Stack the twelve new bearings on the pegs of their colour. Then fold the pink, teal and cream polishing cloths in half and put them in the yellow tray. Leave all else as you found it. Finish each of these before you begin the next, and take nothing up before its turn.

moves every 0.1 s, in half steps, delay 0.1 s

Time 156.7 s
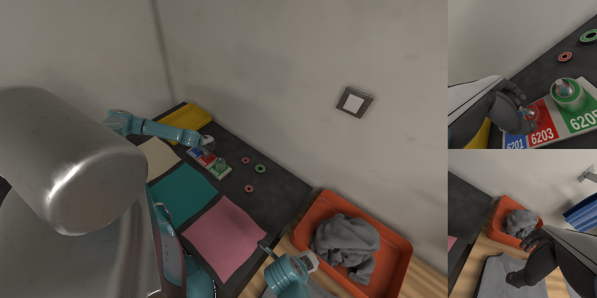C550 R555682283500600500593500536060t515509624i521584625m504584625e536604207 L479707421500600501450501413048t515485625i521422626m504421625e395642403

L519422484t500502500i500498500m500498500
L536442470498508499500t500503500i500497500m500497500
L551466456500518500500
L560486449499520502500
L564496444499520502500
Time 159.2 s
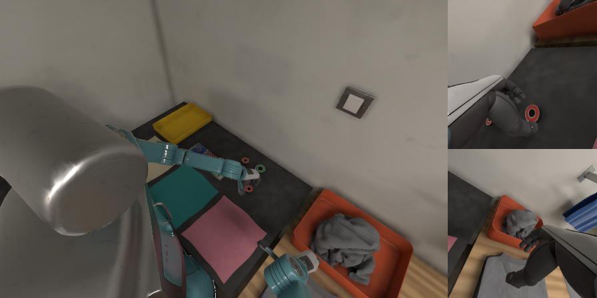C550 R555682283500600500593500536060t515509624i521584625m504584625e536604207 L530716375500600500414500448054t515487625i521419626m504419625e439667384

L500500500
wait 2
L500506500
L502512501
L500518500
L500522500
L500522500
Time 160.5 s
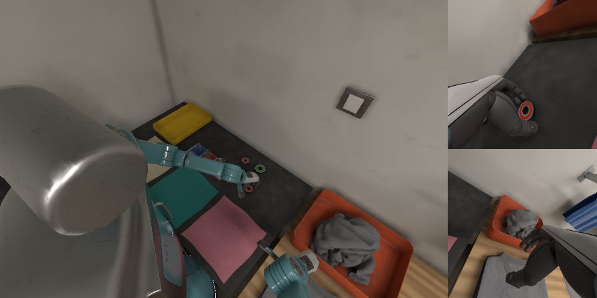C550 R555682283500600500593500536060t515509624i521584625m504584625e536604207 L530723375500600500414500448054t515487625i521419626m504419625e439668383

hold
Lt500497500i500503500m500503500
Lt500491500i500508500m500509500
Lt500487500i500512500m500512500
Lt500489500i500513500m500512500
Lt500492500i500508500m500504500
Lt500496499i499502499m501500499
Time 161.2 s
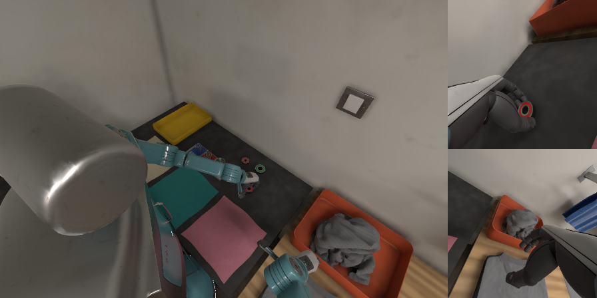C550 R555682283500600500593500536060t515509624i521584625m504584625e536604207 L530723375500600500414500448034t515478625i522429626m504429626e439668383

Lt501489497i499505498m501501498
Lt501484495i499508497m500504498
Lt501485496
Lt501486497i500511498m500507499
L500500500t501489498i500509498
Lm501506499
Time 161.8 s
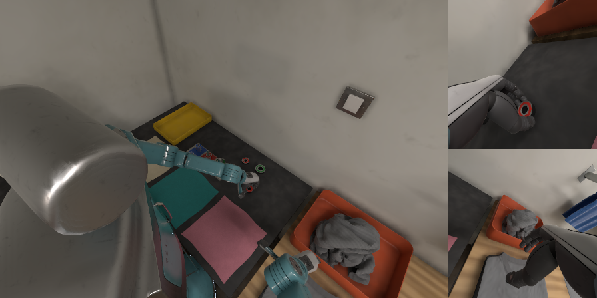C550 R555682283500600500593500536060t515509624i521584625m504584625e536604207 L530723375500600500414500448033t515476624i521429625m504429625e439668383

hold
hold
hold
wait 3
L500496500
L500488500
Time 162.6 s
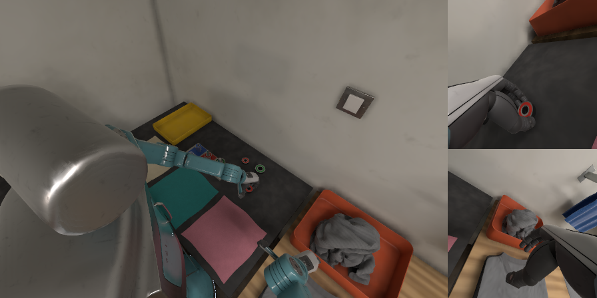C550 R555682283500600500593500536060t515509624i521584625m504584625e536604207 L530723375500600500414500448033t515478624i522430625m504430625e439668383

L500476500
L500466500
L500454500
L500442500t501485497i499509498
L500434500t501484496i499510498m500506498
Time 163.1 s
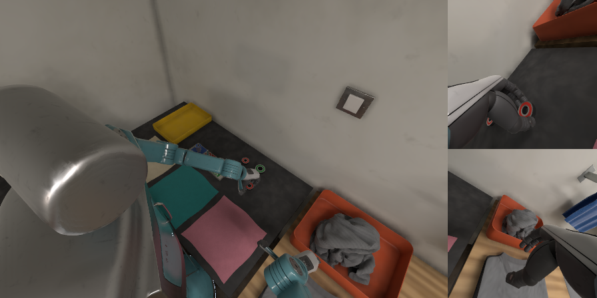C550 R555682283500600500593500536060t515509624i521584625m504584625e536604207 L530713375500600500414500448033t515478624i521430625m504430625e439666385

L499430502t501482496i499511498m500507498
L493430508
L485434514500498500500e498478527
L469450526500492500500
L456468539499486502500
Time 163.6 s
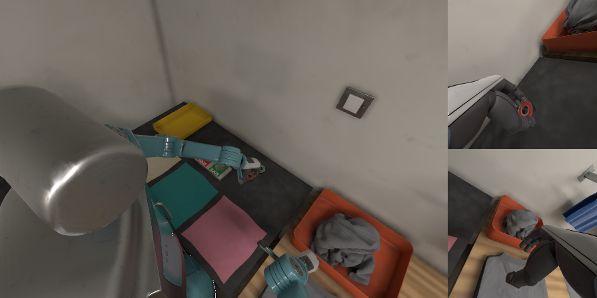C550 R555682283500600500593500536060t515509624i521584625m504584625e536604207 L528696377500600500415501447032t515477624i521430626m504430625e440662389

L448484545499484502500
L447496547500484500500
L445502548500484500500
L445500548500484500500
L445500548500484500500
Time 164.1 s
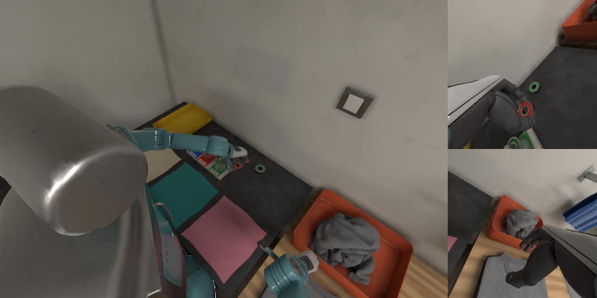C550 R555682283500600500593500536060t515509624i521584625m504584625e536604207 L514694389501600500424500435032t515477624i521430626m504430625e428658396

L445500548500484500500
L445500548502484501500
L445500548502484501500e449464522
L445500548499484502500
L444500547499484502500
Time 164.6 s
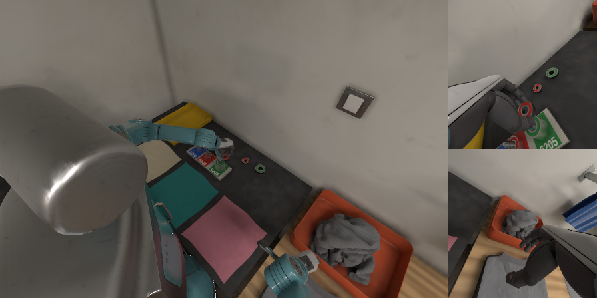C550 R555682283500600500593500536060t515509624i521584625m504584625e536604207 L500694403500600500434500425032t515477624i521430626m504430625e413652402

L444500547500486500500
L445500548502486501500
L444500550502484501500
L447502547500484500500
L455510540500486500500
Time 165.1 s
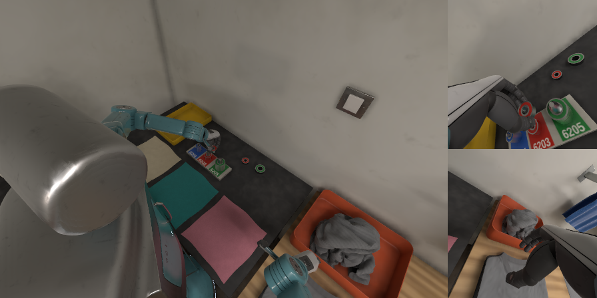C550 R555682283500600500593500536060t515509624i521584625m504584625e536604207 L485694416500600500445500416032t515477624i521430626m504430625e400639406

L465522531500490500500
L480530517500494500500
L492532506
L499526502
L500516500
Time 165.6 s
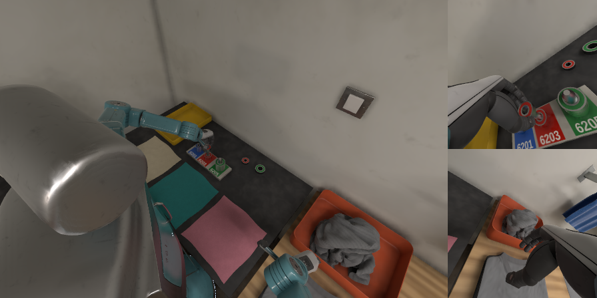C550 R555682283500600500593500536060t515509624i521584625m504584625e536604207 L479700421500600500451500413032t515477624i521430626m504430625e395635407

hold
L500502500
hold
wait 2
L500502500
L500504500
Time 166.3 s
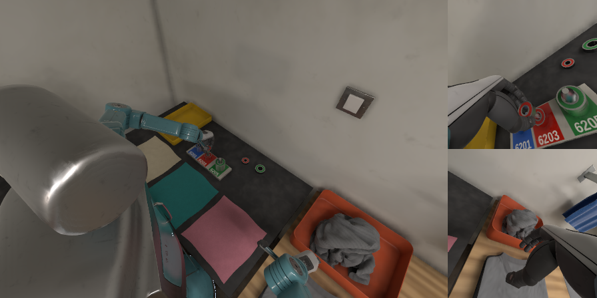C550 R555682283500600500593500536060t515509624i521584625m504584625e536604207 L479702421500600500451500413032t515477624i521430626m504430625e395637406

L502506501
L502508501
L501510498
L500510497
L500510500
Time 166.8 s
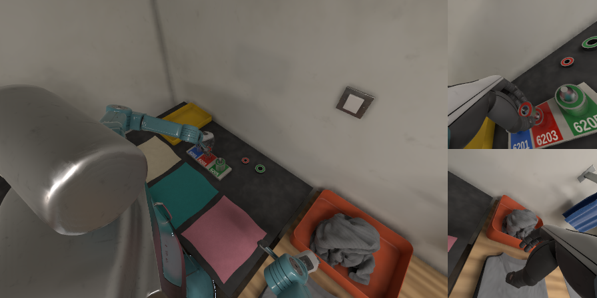C550 R555682283500600500593500536060t515509624i521584625m504584625e536604207 L479704421500600500451500413032t515477624i521430626m504430625e395638405

L500510500
L500510500
L500510500
L500510500
L500510500
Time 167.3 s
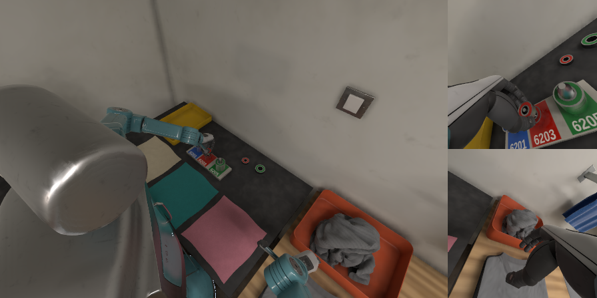C550 R555682283500600500593500536060t515509624i521584625m504584625e536604207 L479707421500600500451500413032t515477624i521430626m504430625e395640404

L500510500
L500510500
L500510500
L500510500
L500510500
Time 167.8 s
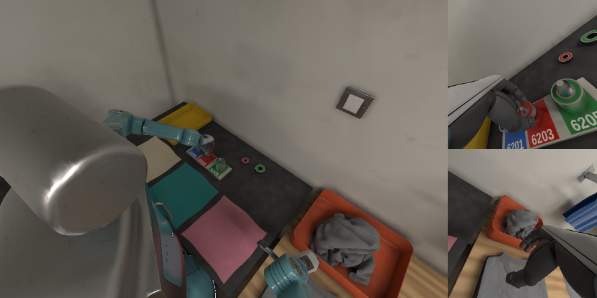C550 R555682283500600500593500536060t515509624i521584625m504584625e536604207 L479710421500600500451500413032t515477624i521430626m504430625e395643403

L500510500
L500510500
L500508500
hold
L500502500
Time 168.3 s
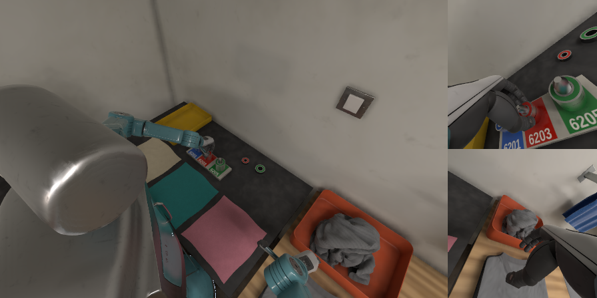C550 R555682283500600500593500536060t515509624i521584625m504584625e536604207 L479712421500600500451500413032t515477624i521430626m504430625e396644402

L500502500
L500502500
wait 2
Lt500491499i500506499m500503499
Lt500499500i500500501m500501500
Lt500501500i500499500m500499500
Lt500501500i500498500m500498500
Lt500502500m500498500
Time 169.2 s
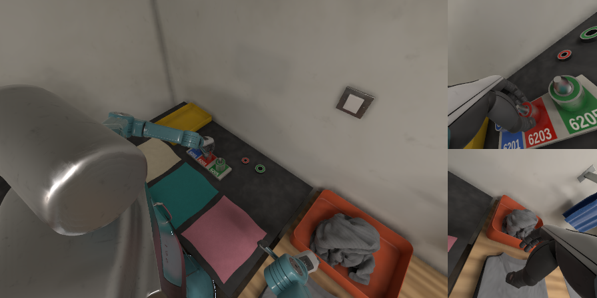C550 R555682283500600500593500536060t515509624i521584625m504584625e536604207 L479712421500600500451500413037t515480625i521428626m504428626e396644402

Lt500502500i500497500m500497500
Lt500506500i500493500m500494500
Lt500505500
hold
Lt500501500
Li500500499
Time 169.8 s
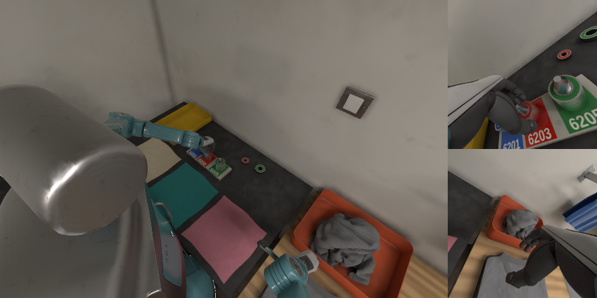C550 R555682283500600500593500536060t515509624i521584625m504584625e536604207 L479713421500600500451500413049t515485625i521421626m504422626e396644402

hold
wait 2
L500488500
L500474500e498476514
L500450500
L503430500
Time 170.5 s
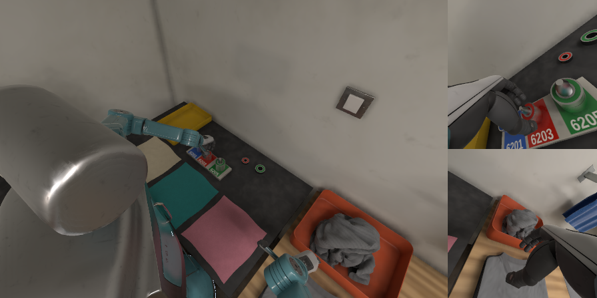C550 R555682283500600500593500536060t515509624i521584625m504584625e536604207 L479709421500600500451500413049t515485625i521421625m504422626e395642403

L517424499
L535432499500504500500t500502500i500498501m500497500
L555456500499512502500t500503500
L571480498499520502500i500498500
L580494495500522500500
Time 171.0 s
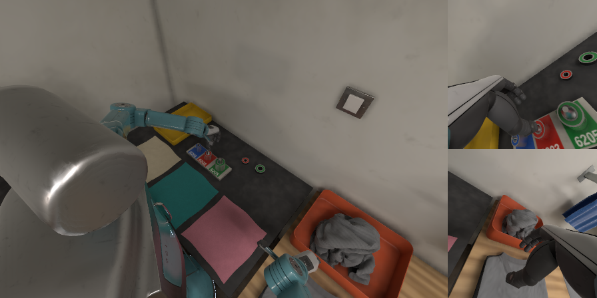C550 R555682283500600500593500536060t515509624i521584625m504584625e536604207 L488693421500600500446500416053t515487625i521419626m504419626e400637407

L583500495501520498500
L583502495501518498500
L583502495500518500500
L583502495500518500500
L582504497501520498500
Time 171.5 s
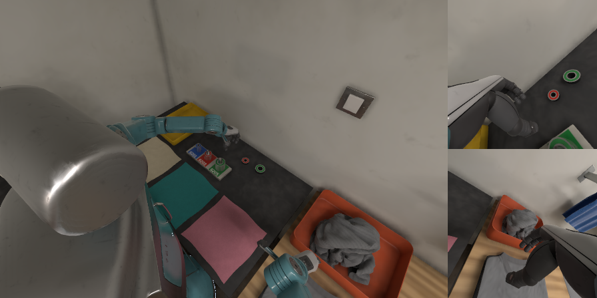C550 R555682283500600500593500536060t515509624i521584625m504584625e536604207 L512693419499600500430499428054t515488625i521419625m504419626e422650403

L579514497501520498500
L571528498500520497500
L552550497
L531568498501504498500
L514578499
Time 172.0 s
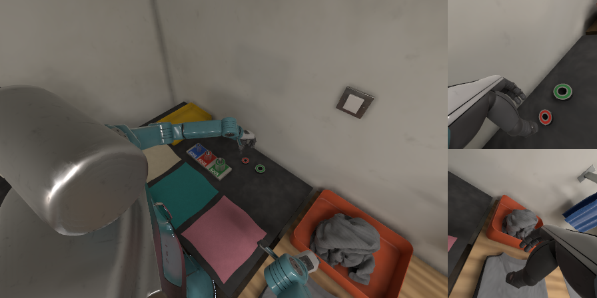C550 R555682283500600500593500536060t515509624i521584625m504584625e536604207 L528701418500600500421500438054t515488625i521419625m504419626e435653399

L503580500
L497562500
L497538500
L500518500
L500506500500500500500
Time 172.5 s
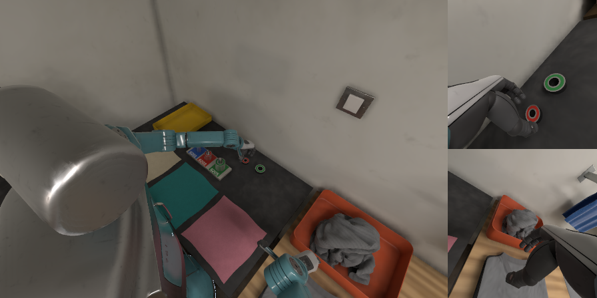C550 R555682283500600500593500536060t515509624i521584625m504584625e536604207 L529716418500600500421500438054t515488625i521419625m504419626e437659394

hold
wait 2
L500504500
L500510500
L500518500
L500520500
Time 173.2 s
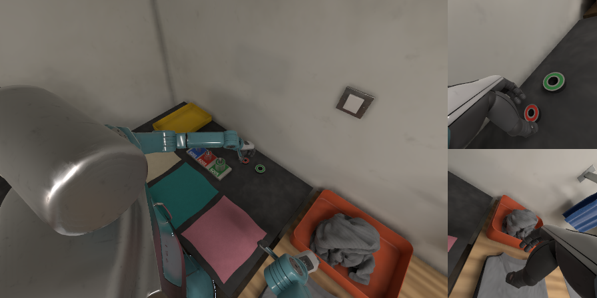C550 R555682283500600500593500536060t515509624i521584625m504584625e536604207 L529718418500600500421500438054t515488625i521419625m504419626e438659393

L500520500
L500516500
L501512498
L500508500
L500506500
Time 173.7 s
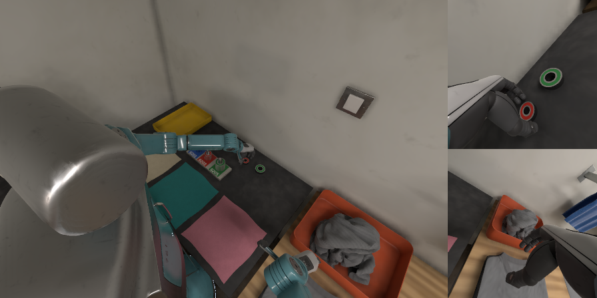C550 R555682283500600500593500536060t515509624i521584625m504584625e536604207 L529722418500600500421500438054t515488625i521419625m504419626e439660392

hold
hold
Lt500497500i500503500m500503500
Lt500491500i500508500m500509500
Lt500488500i500512500m500513500
Lt500488500i500512500m500513500
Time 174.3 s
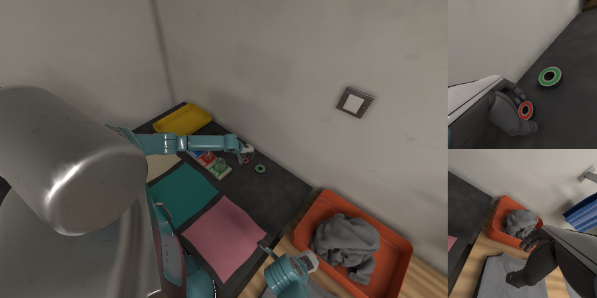C550 R555682283500600500593500536060t515509624i521584625m504584625e536604207 L529723418500600500421500438048t515485625i521422625m504422626e439660391

Lt500489500i500510500m500506500
Lt500497499i499502499m500501499
Lt501490497i499505498m500503498
Lt502484495i499509497m501505497
Lt501483496i500510498m501506498
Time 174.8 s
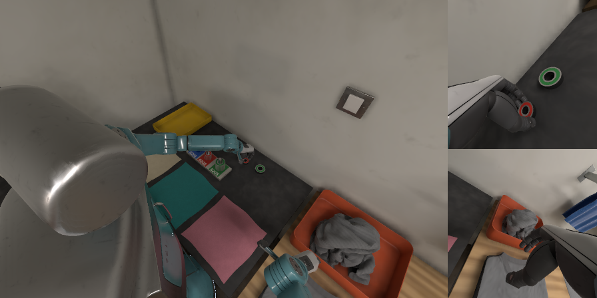C550 R555682283500600500593500536060t515509624i521584625m504584625e536604207 L529723418500600500421500438034t515478625i521429625m504430626e439660391

Lt501482496i500512497m501507498
hold
hold
Lm500507498
hold
